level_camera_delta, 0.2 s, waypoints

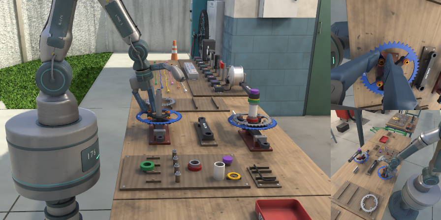R -54 443 1347, 19 98 10, 97 -17 -15, 18. Base. Camera 513, 0 32 95, 100 0 0

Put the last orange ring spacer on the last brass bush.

R501502500500500500497 B500500500
